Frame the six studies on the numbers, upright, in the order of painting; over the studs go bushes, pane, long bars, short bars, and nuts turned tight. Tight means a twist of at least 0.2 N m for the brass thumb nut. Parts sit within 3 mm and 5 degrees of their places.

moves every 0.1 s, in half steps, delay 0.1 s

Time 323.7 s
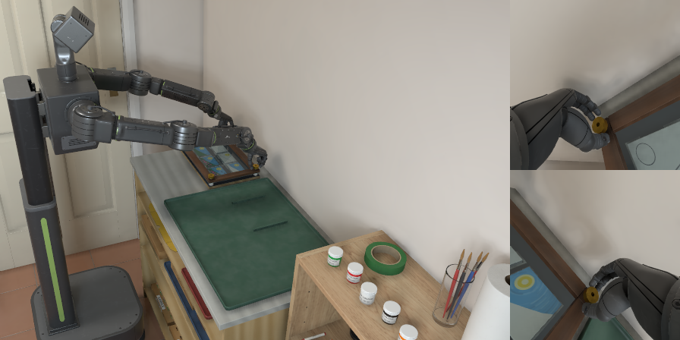C531 R516772713500600500579500561028t512519604i519559605m505559605r492534553l482533547e448706645 L480772782501600500421501439031t513483604i520439605m505440605r492467554l483468548e387709766

R496496499t501499500r500500502l500500501 Ll500500501
Ri501501500l500500501
Rm500501500r500500502l500500501
Rt500502500i500498500m500499500l500500502 Lt499498500i500503500m500502500l500499501
R496498499500504500500t500504500i500496500m500496500 L496498499499504502500t499495500i500505500m500504500
R496498499500508500500 L496498499499508502500i500505500
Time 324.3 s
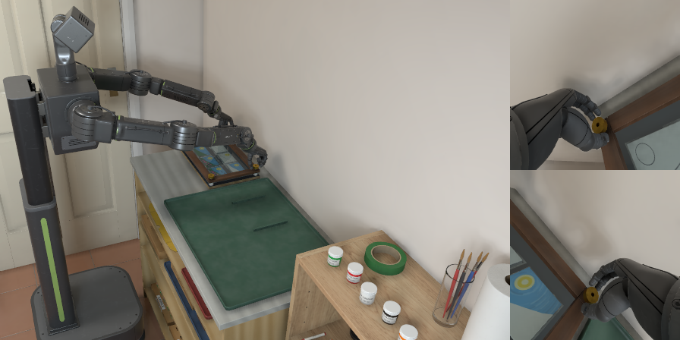C531 R516772713500600500580500561027t513520604i520559605m505559605r492534555l482533550e448706645 L480772781500600500420500439026t512480604i520441605m506441605r492467555l482467550e387709766

R496498499500514500500t500503500i500496500m500496500 L497498497500514500500t500496500i500505500m500504500
R494498498500520500500t500503500i500497500m500497500 L496498499500520500500t501497499i500502499m500501500
R494498498500542500500i500499500m500499500 L494498498500542500500t502486496i499506498m499505498r500499498l500500499
R494498498500560500500t501516496i499494498m500494498r500500498l500500498 L494498498500560500500t503474490i498512496m499511495r500500497l500500498
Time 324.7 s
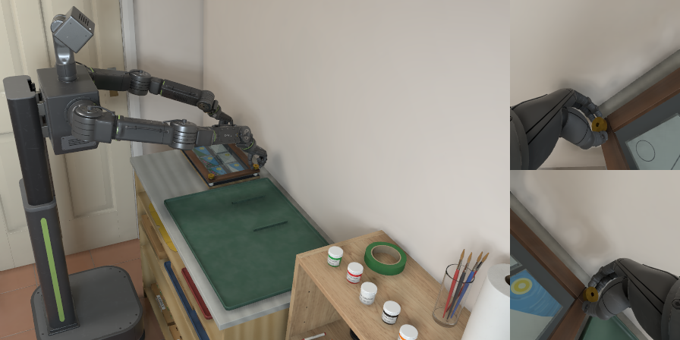C531 R516772712500600500586500552021t512522604i520556605m505555605r492534556l482533550e448705646 L480772781500600500414500448020t513477604i520445605m505444605r492466555l482467550e386710767

R494496498501554498500t503527489i498487495m500489495l501500498 L496496499501554498500t503468485i498515494m499514493
R496496499t505531486i498485494m499486493r500500497 L496496500501534498500t502470487r500500498l501500498
Rt506531486i498483494m499484493l501501498 Lt502470486i498516494m500515494r500500498l501500498
Rr500500498 Lt501470486r500500498
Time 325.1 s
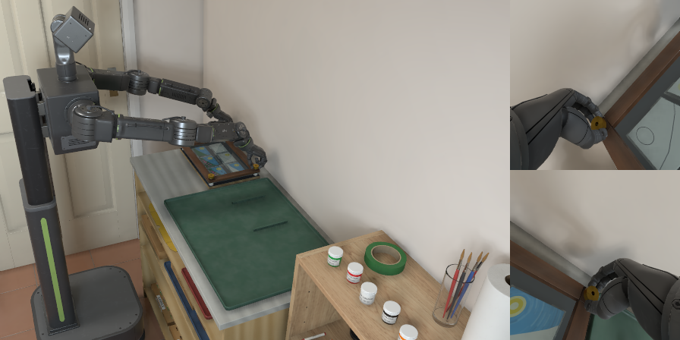C531 R516772712500600500595500531016t511525603i520555605m504554604r492534553l483533548e448704648 L480772781500600500405500469016t514475604i520447604m504445604r492466552l483467548e384710768

R496496499500502500500t507530486r500500498l500500498 Li498515495m500514494r499500498l500500498
R496496499t506527488i497487495m500489495r500500498l500500498 Lt500473489i498513496m499513495r499500498l500500498
Rt506522492i497489497m501492497r500500498 Lt499480493i498509498m499509497r500500498
R496496499500492500500t503511497i499494499m501496499r500500499 L498496499500492500500t499489497i499504499m500505499r500500499
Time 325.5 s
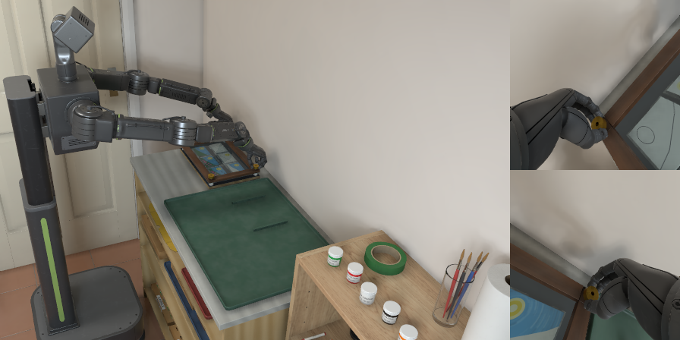C531 R516772712500600500596500530016t511525604i520554605m504553604r492533551l482534545e448704649 L480772781500600500405500470017t514476604i521447605m504446605r492467550l482467545e384710769

R496496499500476500500t499500500i501499500m500499500r500500501l500500501e501500496 L498498499500478500500t500499500i500500499m501500500r500500501l500500501
R496498499500458500500t499499500i501500500m499500500 L498498499500458500500t500501500i500500499m501499500
R496498500500442500500t499499499i500501499m499501499 L498498499500442500500i500499499m500498499
R496498499500444500500t499499499i500502499m500502499 L496498499500444500500t500501499i500498500m500498499
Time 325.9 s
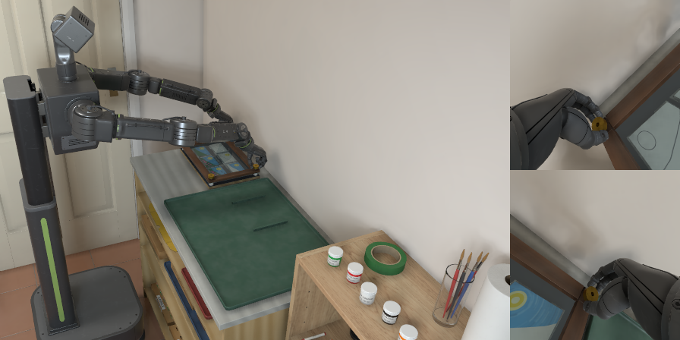C531 R516772712500600500589500546020t511522604i521556605m504554605r492533551l482534546e448704647 L480772781500600500411500454021t514479604i521445604m505444605r492467550l482467546e386710767

R496498499501460498500t499498500i500502500m500503500 L496498499501460498500t501501499i500497500m500497499
Rt500495500i500505500m501506500r500500502l500500501 Lt500504500i500495501m500496501r500500502l500500501
Rt501495501i499503501m501505501 Li499496501l500500503
Rt502497500i499502500l500500501
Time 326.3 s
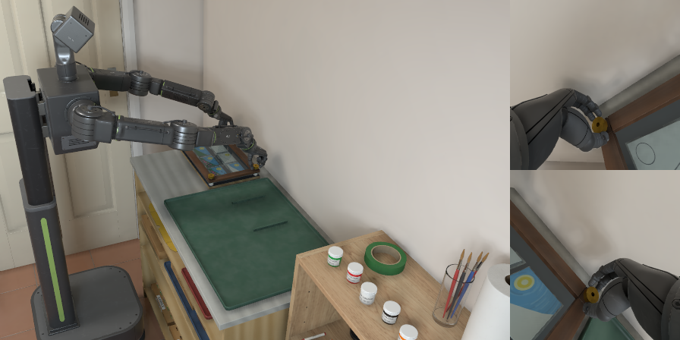C531 R516772713500600500579500561029t511518604i521560605m505560605r492533553l482534547e448705645 L480772782501600500421500439029t513482604i521441605m505440605r492467552l482467547e387710766

Rt501500500r500500502l500500501 Lt499501500i499499500r500500502l501501502
R496496499500502500500t501504500i500497500m500498500r500500502l500499503 Lt499497500i500503500m500503500r500500503l500500502
R496496499500504500500t500505500i500496500m500495500 L497498497500504500500t499495500i500505500m500505500
R496496499500508500500i500496500 L496498499499508502500i500505500m500505500l500500501
R496498499500512500500t500504500i500496500m500495500 L496498499499514502500t500496500m500504500
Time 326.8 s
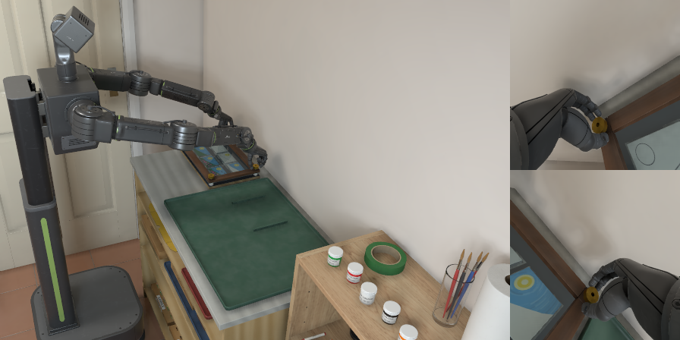C531 R516772713500600500580500560026t513520604i520558605m505559605r492533555l482533550e448705645 L480772781501600500421500439025t513480604i520443605m505442605r492467555l482467550e387710765

R494498498500520500500t500499500i499500500m501500500 L496496499500520500500m500501500
R494498498500542500500t501509498i499496499m500496498l501500499 L496498499500542500500t501486496i499507498m500506497r500499499l500500498
R494498498500560500500t502522493i499490497m500491496r500500498l501500498 L494498498501560498500t502477492i498511496m499510495r500500497l501500498
R494496498500554500500t504532486i498484494m499485493 L496496499501554498500t502477491i498512496m499511495
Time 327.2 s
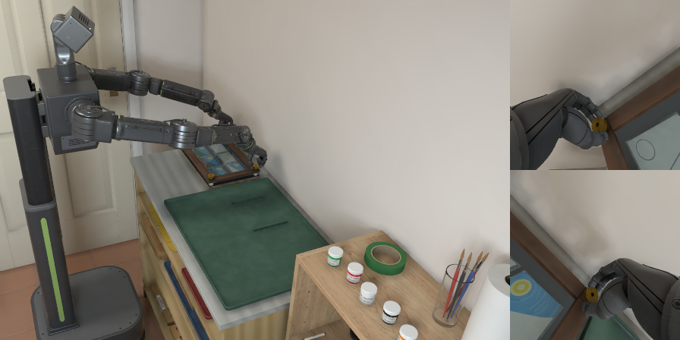C531 R516772712500600500588500548020t512523604i519556605m505555605r492533555l482533550e448704647 L480772781500600500412499452019t513477604i520446605m505446605r492466555l482467549e385710767

R496496499i498484494r500500497l501500498 L496496499501534498500t502476491i498513495m500512495r500500498l501500498
R497496497501516498500t506531486i497482494m499484493l500500498 Lt502474490i498516495m500513495r500500498
Rr500500498 L496496499t502471487i498517494m500513494r500500498l500500498
R497496497t507529487i498484494m500486494r500500498l500500498 Lt501478492i499513496m500509496r500500498l500500498
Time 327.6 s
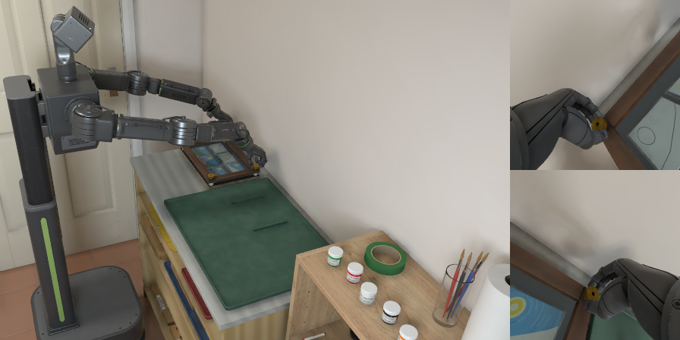C531 R516772712500600500595500530016t510525604i519554605m504553604r492533552l483533547e448704649 L480772781500600500405500470017t513477604i520446605m504447604r492467552l483467547e384711768

Rt506524491i499487496m500489496r500500498 Lt500482494i499509497m501506497r500500498
Rt505518494i499490497m500493498r500500498l500501498 Lt499486496i498507498m501505498r500500498l500499498
R496496499500492500500t502510498i499495499m500496499r500500499l500500499 L496496499500492500500t500493498i499504499m500503499r500500499l500500499e508492495
R496498499500476500500t499500500i499500500m500500499r500500501l500500501e501498498 L498496499500478500500t500499500i500501500m499501500r500500501l500500501
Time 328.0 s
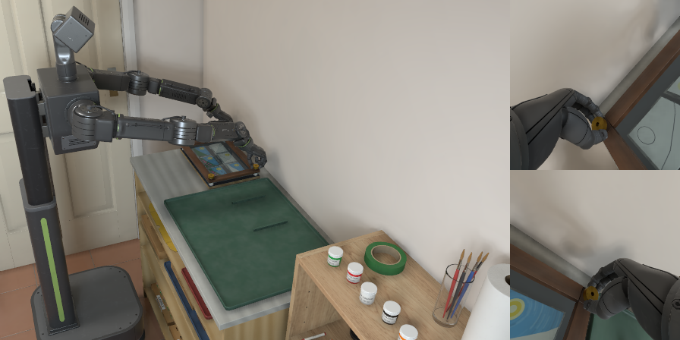C531 R516772712500600500595500530017t512524604i520554605m505553605r492533550l482533545e448704649 L480772781500600500405500470018t513477604i520446605m505446605r492467549l482467545e384711768

R496498499500458500500t499500500i499501500m500500499 L498496499500458500500t500501500i500500499m499500500
R496498499500442500500t499499499m500501499 L496498499500442500500t500501500i500499500m499499500
R496498499500444500500t500499500i500502500m500502500 L496498499500444500500t501501500i500498500m500498500
R496498499500460500500t500498500i500502500m500503500 L497498497501462498500t501501500i500497500m500497500
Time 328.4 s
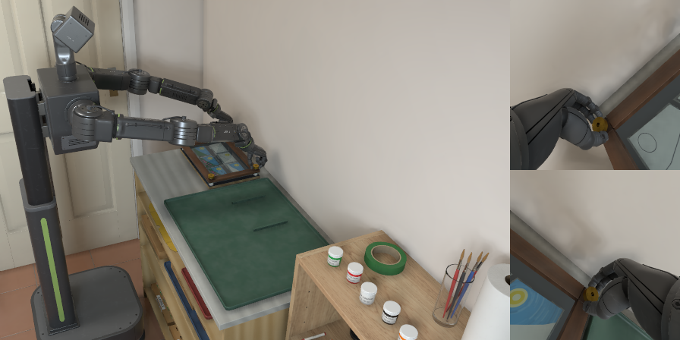C531 R516772712500600500587500550021t511522604i519556606m505555604r492533551l482533546e448704646 L480772781500600500414500450022t513479604i521445605m504446605r492467551l482467546e386709767

Rt500495500i500505499m500506500r500500501l500500501 Lt501504500i500495500m501495500r500500502l500500501
Rt501496500i501503500r500501503 Lt500503500
Rt501498500m501503501l500499502 L496498499502498501500i499497500m501497500l501501502
Rr499501503 Lt499500500m500498500r500500502
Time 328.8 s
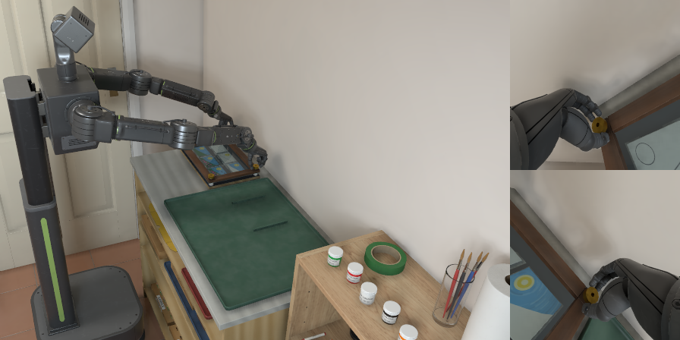C531 R516772713500600500579500561031t512517604i519561605m505561604r492534553l482533547e448705646 L480772781501600500420500440030t513483605i521440605m505441605r492467552l482467547e387709766

Rl500500503 Ll500500501
Rt500503500i500496500m500497500 Lt500496500i500502500m500502500r500499503l500499502
R495498496500504500500t500505500i500494500m500494500 L496496499500504500500t500494500i500504500m500504500
R494496498500508500500i500494500 L496498499500508500500i500504500
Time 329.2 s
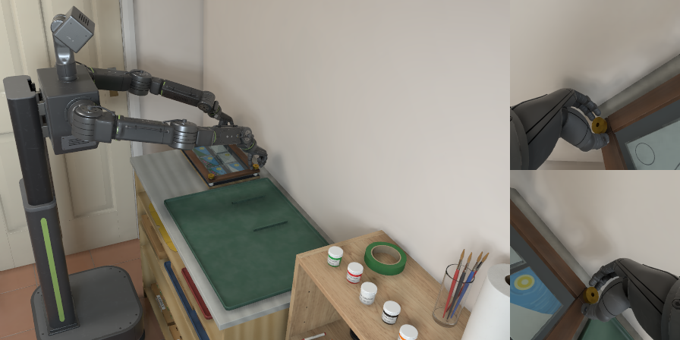C531 R516772713500600500579500561028t512519604i520559606m505560605r491534555l482533550e448705646 L480772781500600501420500439028t513481605i520440605m505441605r492466555l482467549e387709765

R496496499500514500500t500504500m500496500 L496498499498512499500t499500500i500504500m500504500
R496496499500520500500t501504499i499496499m500498499 L496498499500520500500t500495499i500501500m500501500r499500500
R494498498500542500500t501512496i499492497m499494497r500500498l501500498 L496498499500542500500t501484495i499505498m500505498r499500498l500500499
R494498498500560500500t502520493i498489496m499490495 L494498498500560500500t503472489i499511496m500510495l500500498
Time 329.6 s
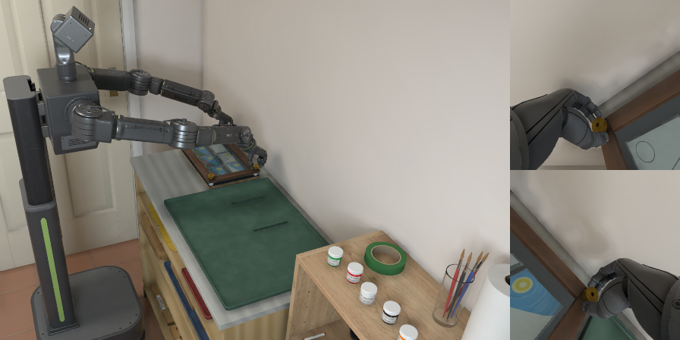C531 R516772712499600500584500554021t512522604i520555606m506556605r491534555l482533550e448704646 L480772781500600500416500446022t513479605i520444605m505444605r492466556l482467550e386709767

R494496498501554498500t503522493i498488496m499489496r500500498 L496496500500554500500t504466485i498514495m500513494r500500497
Rt504523491i498487495m500488495r500500498l501500498 Lt503469486l501500498
R497496497501516498500t504526490i498485495m500487495r500500498 Lt503468486i498515495m499513495r500500498l501500498
R497496497t504519493i498488496m500491496r500500498l500500498 L498496499501506498500r500500498
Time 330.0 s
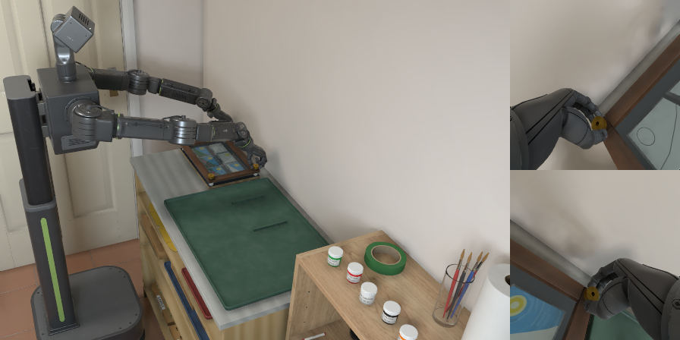C531 R516772713500600500595500532017t511524604i520554605m504554605r491534553l483533548e448703649 L480772781500600500405500468017t514476604i519445604m505447604r491466553l482467548e385710768

Rt503517494i498490497r500500498l500500498 Lr500500498l500500498
Rt503515495i498491497m500493497r500500498 L496496499t501472488i498513496m500510496r500500498l500500498
Rt503513496i498492497m500494497r500500498l500500498 Lt500476491i499510497m501507497r500500498
Rt502512497i498492498m501495498r500501498 Lt500480493i499508498m501505498r500500498l500500498
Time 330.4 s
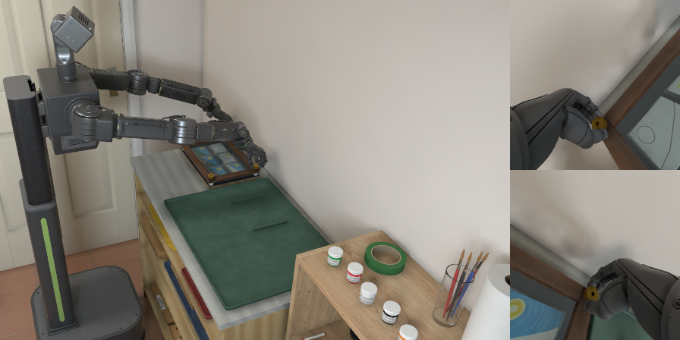C531 R516772712500600500596500530018t512524604i521554605m505554605r492534550l482533545e448703649 L480772781500600500404500470017t514476604i519446605m504447604r492466550l482467545e384710769

Rt502511497i498493498r500501498l500501498 Lt499484495i499507498m501504498r500499498l500499498
Rt502512497i498492498r500501498 Lt499486496i499505499
R496496499500498500500t502510497i499494498m500495498 L496498499500496500500t499490497i499504499m500503499
R496496499500484500500t501503499i500498499m500498499r500500501l500500501 L498498499500484500500t500496499i500502499m500501499r500501500l500500501
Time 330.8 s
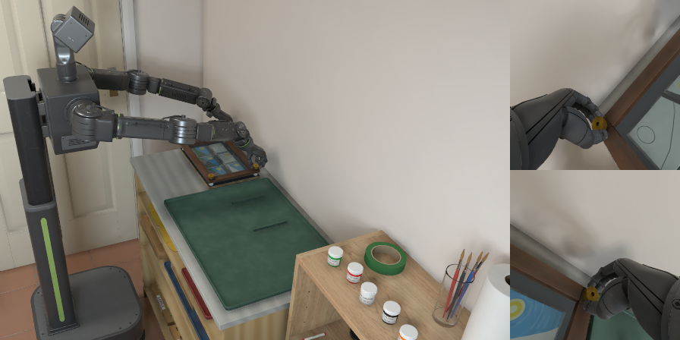C531 R516772712500600500595500530019t512523604i520554605m506555605r492535548l482534543e448703649 L480772781500600500405500470019t513477604i520445605m505446604r492465548l482466543e384710769

R496496499500468500500t500499500i500501500m499500500 L498498499500468500500t501500500i500499500m500499500r500501501
R496498499500448500500t500499500m500501500 L498498499500450500500t500501500m500499500l500501501
R496498499500440500500t500499500i500502500m500502500l500499500 L498496499500440500500i500498500m500498500
R497498497500452500500t500498500i500503500m500503500 L499496497500452500500t500501499i500497500m500497500
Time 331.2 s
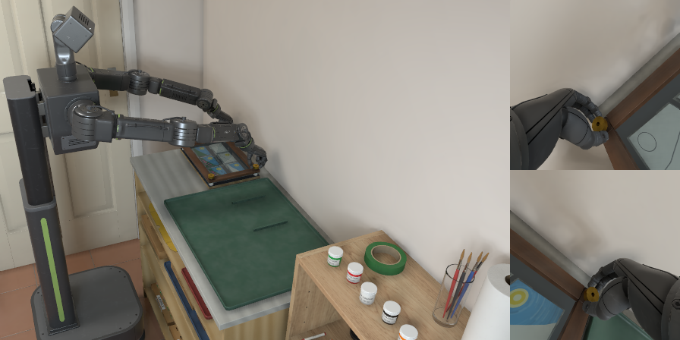C531 R516772713499600500589500546022t512522604i520555605m505556605r492535549l482534544e448704647 L480772781500600500411500454022t513479605i520444605m505445604r492466549l482466544e385710768

Rt500496500i500504500m500504500 L499498497501470498500t501504499i500495500m500495500r500500501l500500501
R497498497501488498500t499496500m500502500 Lt500504500i500497501m500496501r500500502l501500503
Rt499498500i500502500m500501500 Lt500502500i500498500r500499504
Rt500499500i500502500m500501500r500499502l501500501 Ll501500503
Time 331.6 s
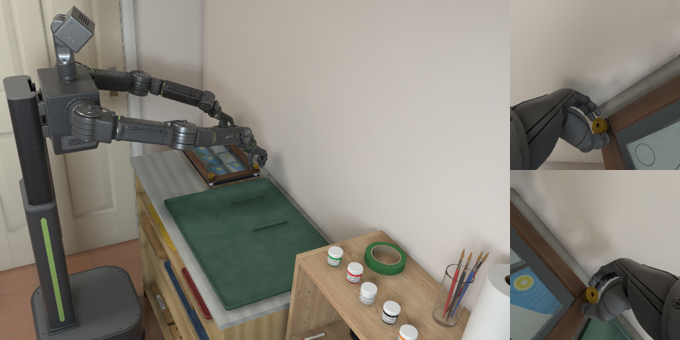C531 R516772712500600500580500560029t512518604i520559605m505560605r492535549l482533544e448706646 L481772781501600500420500439030t513483604i520440605m505440605r492467551l482467546e387710765

Rr500499504l500501503 Lt499499500r500500503l500500503
R494496498500502500500t501505500i500495500m500495500r500499506l501500506 L496498499500502500500t499495500i500504500m500505500r500500503
R494498498500506500500m500495500 L496498499499506502500
R494498498500510500500i500495500m500495500 L496498499499510502500i500504500m500505500
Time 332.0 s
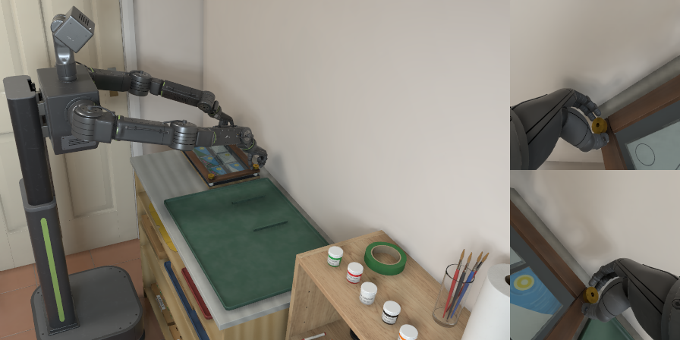C531 R516772712500600500580500560024t512520604i520557605m505557605r492534555l482533549e448705645 L481772781500600500420500440025t513480604i520442605m505443605r492466555l482467549e387710765

R496498499500514500500t500499500i500499500m501500500l500500501 L494498498500514500500t500500501i500499500m500501500
R496498499500530500500t501509498i499496498m500496498r500500499l500500499e497488518 L494498498500530500500t501492498i500503499m500503498r500500499e495496509
R494498498500554500500t502522493i498489497m499490496r500500498l500500498 L494498498500554500500t502480494i499508498m500508496r500500497l500500498
R494496498500560500500t503528489i498486495m499487494r500500497 L496496499501560498500t502480493i499509497
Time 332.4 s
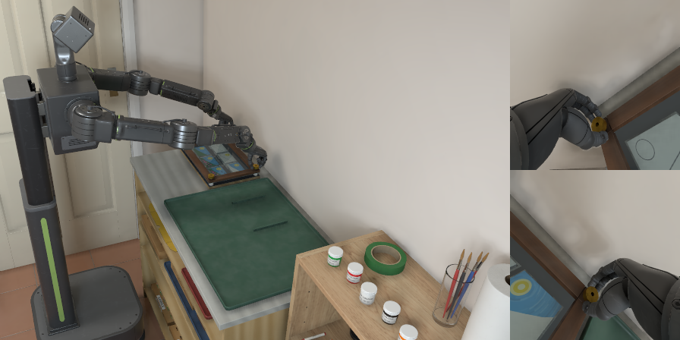C531 R516772712500600500588500548019t512523604i520554605m505555604r492534554l482533549e448704647 L480772781499600500412499452019t514477604i520445604m505445604r492466554l482467549e386709767

R496496499501546498500l501500498 L496496500501546498500t501481494i499508498m500509497l501500498
Rt504527489i498485495m500485494r500500498l501500498 Lt500479492i499509497m499510496r500500498l501499498
Rt504528489r500500498 Lt500475490i499510497m499512495r500500498
R497496497t504527489m499485494r500500498l500500498 Lt501472488i498512496m499513494r500500498l500500498
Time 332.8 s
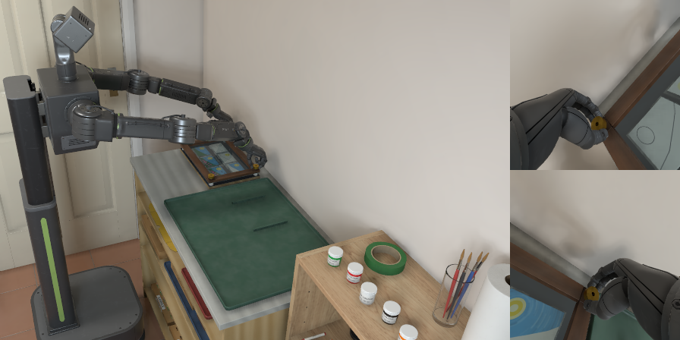C531 R516772712500600501595500530017t512524604i521553605m506554605r492533552l483533547e448703649 L480772781500600500405500470017t515476604i520446604m505446604r492466551l483466546e385710768

Rt504524491i497488496m498488495r500500498l500500498 Lt501471487i498513495m500514493r500500498l500500498
Rt503518494i498491497m499491496r500500498 Lt501469486i498516495m500517493r500500498
R497496497500496500500t502512497i499494498m500494498 L497496501500496500500t500476490i499512496m500513495
R497496497500484500500t500504499i500498499m501498499r500500501 L498496499500484500500t500491498i499504499m499504499r500500501
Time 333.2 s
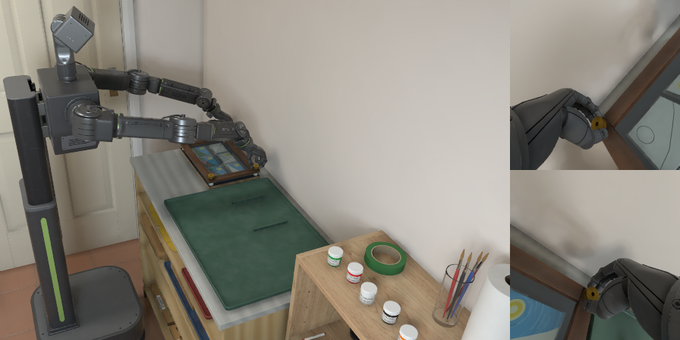C531 R516772712500600500595500530018t512523604i520553605m505554605r492533550l482533545e448703649 L480772781500600500405500470016t515476604i521447605m505447605r492466549l482466545e385710768

R496498499500468500500t499500500i501500500m500501500l500500501 L498496499500468500500t500500499i499499500m499499500l500500501
R496498499500450500500t499500500i500501500m500501500 L498496499500450500500t500501500i499498500m499498500
R496498499500440500500t499499500i500501500m500502500 L498496499500440500500t500501500i500497500m500498500
R497498497500452500500t499498500i500502500m500502500 L498496499500450500500t500501500i500497500m500497500
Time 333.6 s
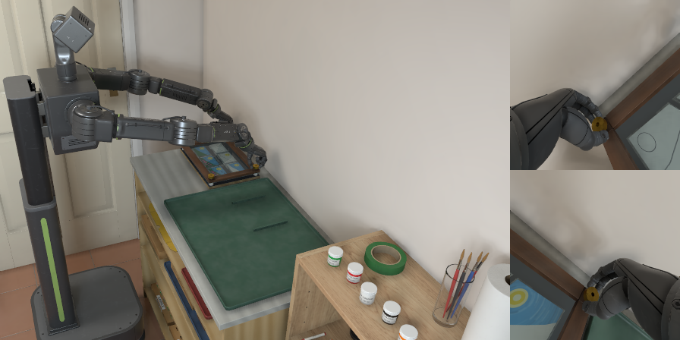C531 R516772713500600500587500550022t512521604i521555605m506556605r492533551l482533546e448704646 L480772781500600500413500450022t514479604i520445605m504445605r492466551l482466546e386709767

R497498497500470500500t499496500i500506500m500505500r500500501l500500501 Lt501501500i500497500m500497500
Rt500496500i499505500m500504500r500500502 Lt501501500i500499500
Rt501498500r500501503l500500501
Rr500501503l500500501
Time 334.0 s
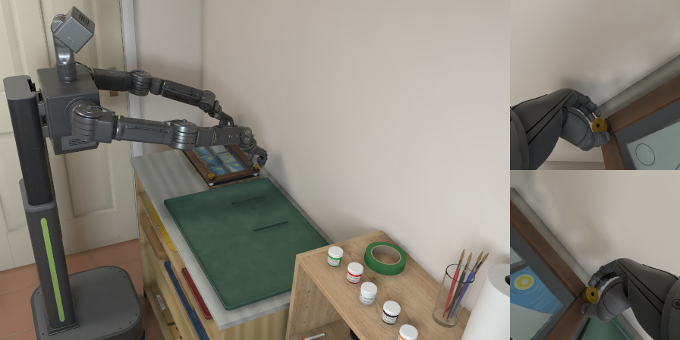C531 R516772712500600500579500561030t512517604i520560605m506561605r492533553l482533547e448705646 L481772781500600500421500439026t515480604i520442605m504442605r492466551l482466546e388709765

Rr500500502l500500501
Rr500500502l500500501
R496496499501502498500t500505500i500495500m500495500l500500503 L494498498501502498500t498495500i500503500m501504500r500500505l500501505
R496496499501506498500 L494498498500506500500
R496496499501510498500t500505500i500495500m500495500 L494498498500510500500t498498500
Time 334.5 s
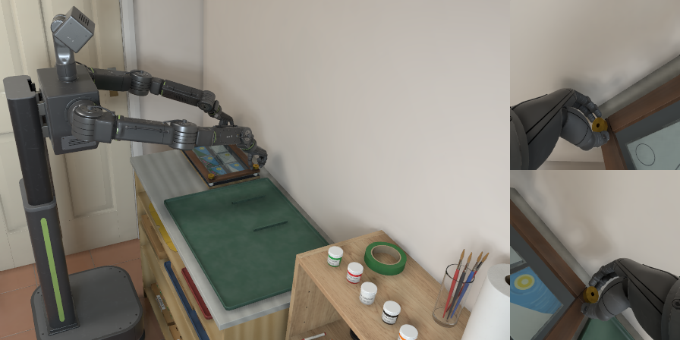C531 R516772712500600500580500560024t513521605i520557605m506557605r492534556l482533550e448705645 L481771781500600500420500440022t514479604i520445605m505444605r492466554l482467549e387709765

R494498498500514500500t500501500i500499500m499500500 L496498499500514500500t499493498m500501499r499500500l501500500
R494498498500530500500t501509498i499497499m499497499r500500499l500500499 L496500499500530500500t501480494i499507498m500507497r500500498l500500498
R494498498500554500500t502519494i499492497m499493497r500500497l501500498 L494500498500554500500t502469487i498513496m499513494
R494498498500560500500t502515496i499493498m500494498e493486536 L496498499501560498500t502469486i498514495m499514494r500500498l500500498
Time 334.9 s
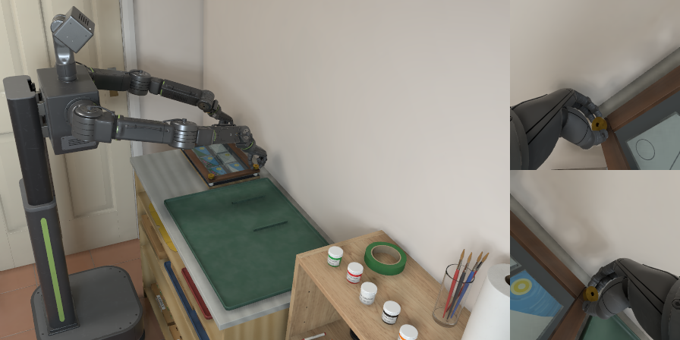C531 R516772712500600500586500552020t512523604i520555605m505555605r492534555l482533550e449704646 L480772781500600500414500448018t514476604i520446605m505445604r492466554l482467549e387709766

R496496500501546498500t502516494i499491497m500493497l501501498 L496498500501546498500t502469485i498515494m500516493r500500498l501500498
Rt503519494i498489497m500492497r499500498l501500498 Lt501470486i498516494r500500498
Rt503521492i498489496m500491496r499500498 Lr500500498l501499498
R498496499500502500500t504522492i498488496m500490496r500500498l500500498 Lt499473489i498513496m499513495r500500498l500500498
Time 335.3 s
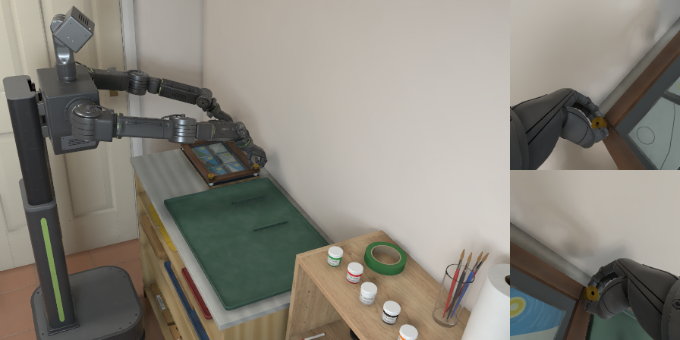C531 R516772712500600500595499530018t511524604i520555605m505554604r492534552l483533547e448702649 L480772781500600500405500470016t516475604i520447604m506446604r492466551l483467546e384710768

Rt505521492i499489496m500491496r500500498l500500498 Lt498477491i498510497m498510496r500500498l500500498
Ri499490497r500500498 Lt498482494i499507498m499508497r500500498l500500498
Rr500500498l500500498 Lt497487496i499505499m500506498r500500498
R496496499500498500500t504517494i498492497m500493497 L497498501500498500500t498491498i500503499m500504499
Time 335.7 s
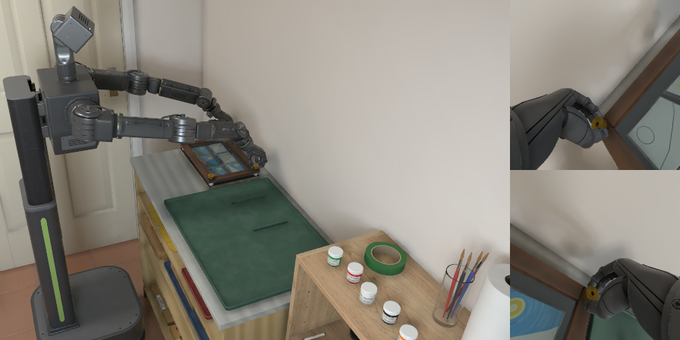C531 R516772712500600500595500530017t511524604i520554605m505554604r492534549l482533545e448702649 L480772781500600500405500470017t515476604i520446605m505446605r492466549l482467544e384710768

R496496499500484500500t501506498i499497499m500498499r500501500l501500500 L498498499500484500500t499497499i500501499m500502499r500500501
R498496499500468500500t500499500i500501500m500501500r500500501l500500501 L498498499500468500500t500499500i499500500m499500500l500500501e513488488
R496496499500450500500t500499500m500501500 L498498499500450500500t500500499i500499500m500499500
R496496499500440500500t499499500i500502500m500502500 L498498499500440500500t500501500i500498500m500498500
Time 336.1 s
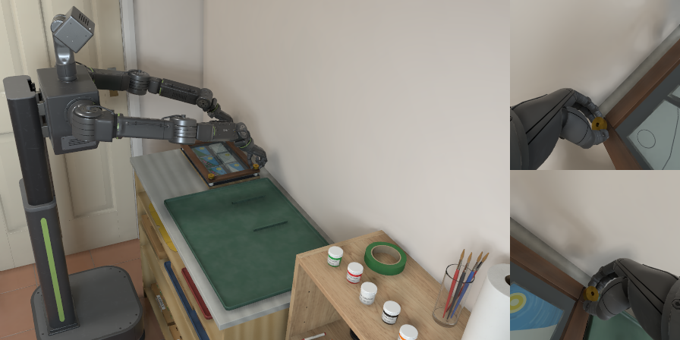C531 R516772712500600500591500542021t512522604i520556605m505555604r492534550l482533545e448703648 L480772781500600500409500458021t515478605i520445605m505445605r492466550l482466545e385709768

R496498499500452500500t499499500i500502500m500502500 L496498499500452500500i500497500m500497500
Rt499497500i500503500m500504500 L496496499501470498500t500504500i500495500m500495500r500500501l500500501
Rt500497500 Lt500504500m500496500r500500502l500501503
R496498499501496498500t500498500i500501500m500501500 L496498499t499504500
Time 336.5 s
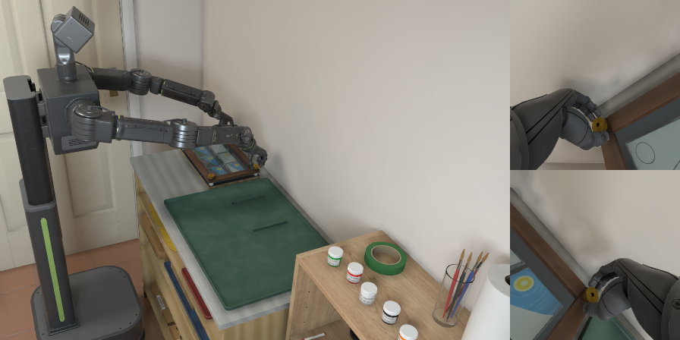C531 R516772713500600500580500560027t511520604i520559605m505559604r492534550l482533545e448705646 L481771781500600500420500440029t514482604i520440605m505440605r492466551l482467546e387708766

Rt501498500i500501500m500501500r500500502l500500501 Lt499501500r500500502l500500503
Rl501499502 Lt499500500
R495498496500500500500i500501500l501499502 Lt499499500r500500502
R495498496500502500500t501504501i500496501m500497501r500500504l500500504 L496498499500502500500t499495500i500504500m500504500r499500503l500500502
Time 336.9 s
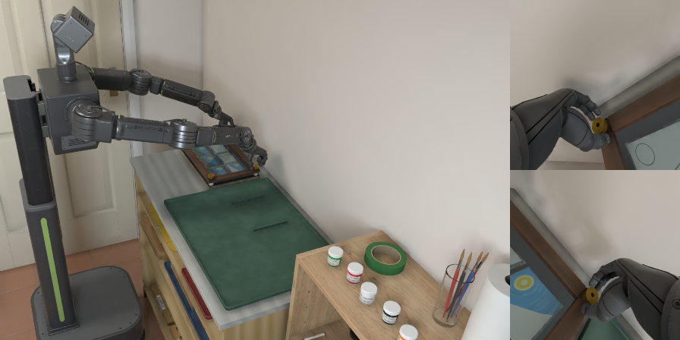C531 R516772713500600500580500561029t512518604i520560605m505560604r492534552l482532547e448705645 L481772781501600500421500439031t513483604i520439605m505439605r492466553l482467549e387709766

R494498498500506500500 L496498499500506500500
R496498499500510500500t501504500i500495500m500496500 L496498499500510500500t500495500m500504500
R496498499500514500500t501504499i499497499 L496498499500514500500t499500500i500504500m500504500
R494498498500530500500t501515496i499492498m500493498r500500499l500500499 L494498498500530500500t500492498i500502500m500502499l501500499
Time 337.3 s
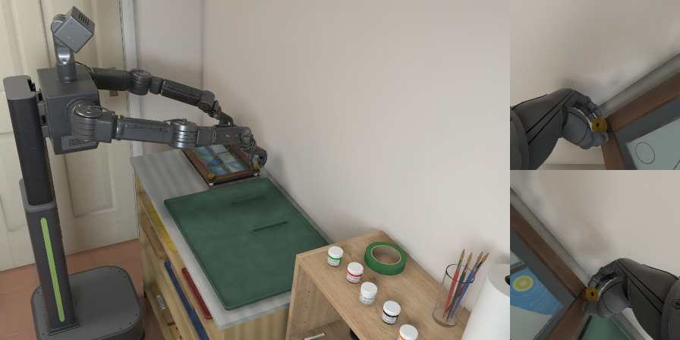C531 R516772712500600500582500557022t512522604i520556605m505556605r492534555l482533550e448704646 L481772781500600500418500443023t513479605i520444605m505444605r491466555l482467550e387709766

R494496498500554500500t503527490i498486495m500488495r500500497l501500498 L494498498500554500500t502481494i499507498m500507497r500500498l501500498
R494496498500560500500t504534484i497482493m499485493 L494498498500560500500t502475491i498509497m500509496
R496496500501546498500t505531485l501501498 L496496500501544498500t502478492i498509497m500510496r500500497l501500498
R496496499t506529487i497483494m499486494r500500498l501500498 L496496500501524498500t501476490i499511496m500511495l501500498
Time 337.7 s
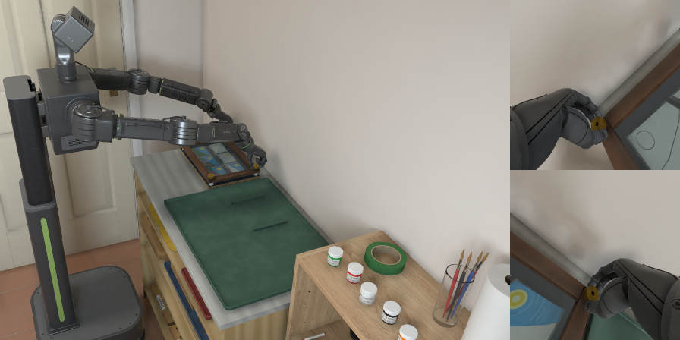C531 R516772712500600500594500533016t510525604i519555605m504554604r492534553l483533548e448703649 L480772781500600500406500467018t514475604i519445605m505445604r491467553l482467548e385710768

Rt506525490i499485495m500489495r500500498l500500498 Lt501473488i499513495m500513494r500500498
Rt506522492i499488496m500491496r500500498l500500498 L498496499500502500500t500471487i498514495m499514494r500500498l500500498
Rt505514496i499492498m500495498r500500498l500500498 Li498513495m499514494r500500498l500500498
R496496499t504508498i499495499m500498499r500500498 Lr500500498
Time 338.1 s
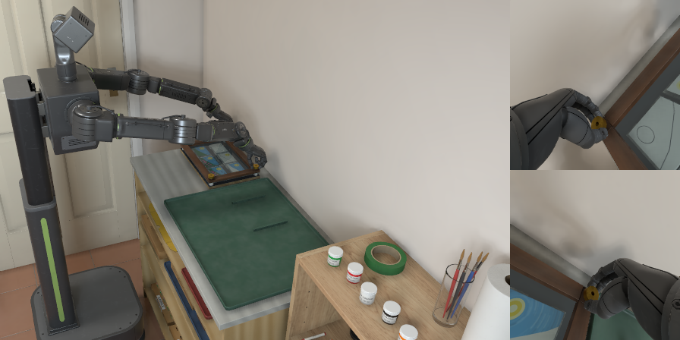C531 R516772712500600501596500529017t511525604i520555605m504554604r492533550l482533545e448703649 L480772781500600500404500470017t515475604i519446604m504446604r492467551l482467546e384710768

Rt504506499i499496499m501499500r500501498l500501498 Lt500473488i499512496m501512495r500500498l500500498
R496496499500496500500t503504499i499497499l500501499 L496496499500496500500t499480492i499508497m500508496
R496496499500484500500t501502500i500499500m500499500r500500501l500500501 L498496499500484500500t499493498i499503499m500503499r500499500l501500500
R496496499500468500500t499500500i500501500m499500500 L498496499500468500500t500501500i499499500m499500500r500500501l500500501
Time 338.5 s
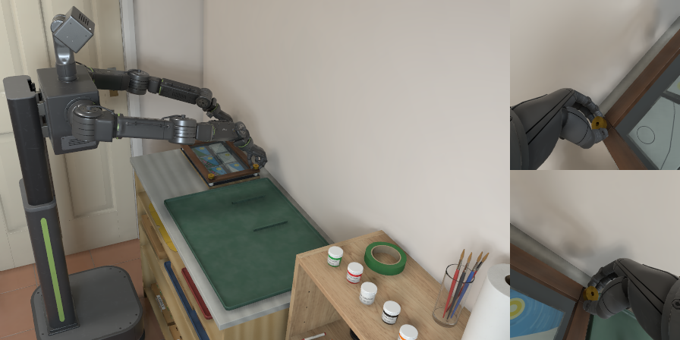C531 R516772712500600500595500532020t512523604i520555606m505555605r492534549l482534544e448703649 L480772781500600500405500468018t515476604i520446604m504446604r492467549l482467544e385710768

R496498500499450502500t499500500i500501500m499501500 L498496499500450500500t500501500i499499500m500499500
R496498500500440500500t500499500i500502500m500502500 L498498499500440500500t500501500i500498500m500498500
R496498499500452500500t500498500i500502500m500502500 L498498499501450498500t501501500i500498500m500497500
R497496497501470498500t500494500i500505500m500505500r500500501 Lt501502500i500496500m500497500
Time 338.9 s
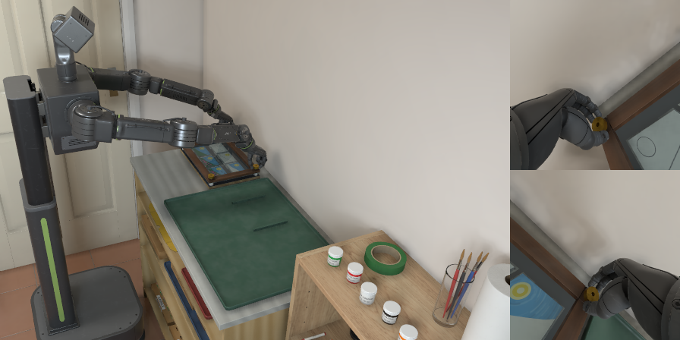C531 R516772713500600500583500556023t512521605i520558606m504557605r492534550l482533545e448705646 L480772781500600499417500444023t514479604i520444604m504444604r492467550l482467545e387709766

R497498497i500503500m500505500r500500503l500500501 Li500498500
Rt501497500m501503500l500500503 Lt501501499i500499500
Rt501500500r499500503 Li500501500
Rr499500503l500500503
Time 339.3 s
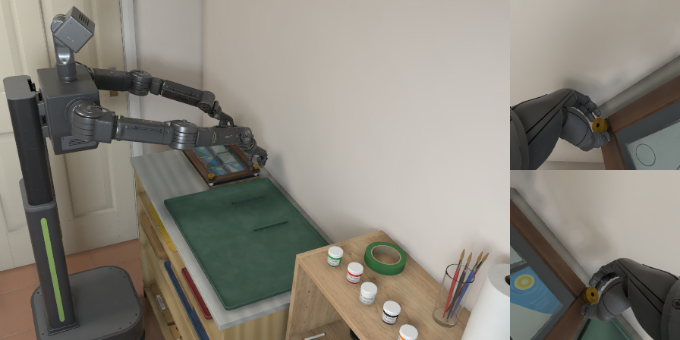C531 R516772712500600500579500561031t512517605i520561606m505561605r492534553l482533548e448705645 L481772782501600500421500439027t515481604i520442604m504442604r492467550l482467545e387709765

hold
R496496499500502500500t501506500i500493500m500495500l500500502 L494496498500502500500t498497501i500502501m501503501r500499505l501500505
R496496499500506500500e498494512 L494498498499506502500i500502501
R494496498500512500500t500506500m500495500 L494498498499510502500t498497501i500503501m501503501
R494498498500516500500t500504499i499497499m500499500 L496498499500514500500m500502500l500500501
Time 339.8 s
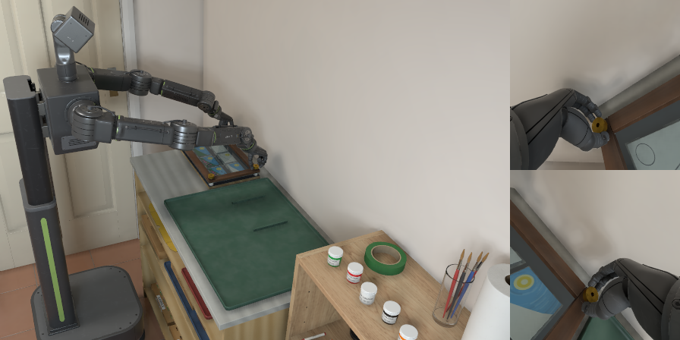C531 R516772712500600500580500560022t513521605i520555606m505557605r491533555l482533550e448704646 L480772781500600500420500440023t514480605i520444605m505444605r492466555l482467550e387709765

R494498498500530500500t501514496i499493498m500495498r500501498l500500498 L496498499500530500500t500492498i500503499m500503499
R494498498500552500500t502514495i499493497r500500497l501500498 L494498498500554500500t501482494i499508497m500508496r500500498l500500498
R494496498500560500500t502514496i499492498m500494498 L494498498501560498500t501485495i499506497m500506497
R496496499501546498500t503515495i498491497m500493497r500500498l501500498 L496496499501546498500t501484495i499508497m500507497r500500498l501500498e495500507
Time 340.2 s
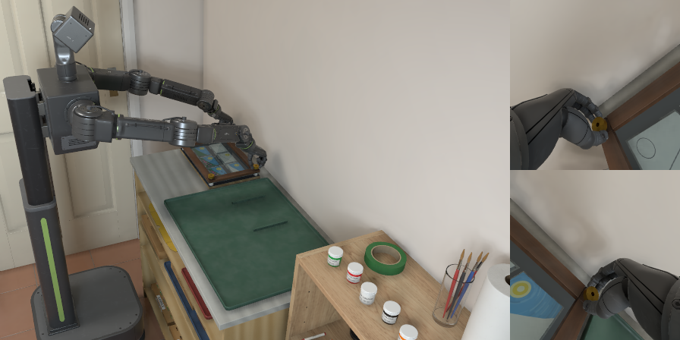C531 R516772712499600500590501544018t512524604i520554605m505556605r491534553l482533548e448703648 L480772781499600500410499456018t514477604i520445605m505446604r492466554l482467549e385710768

Rt503520493i498489496m499491496r500500498 Lt501481494i498511497m500509497r500500498l501500498
Rt503519493r500500498l500500498 Lt501479493i498512497m500510496r500500498
Rt504520493i498489496m499490496r500500498l500500498 Lt501476491i498513496m499511495r500500498l500500498
Ri498489497r500500498 Lm499511496r500500498l500500498
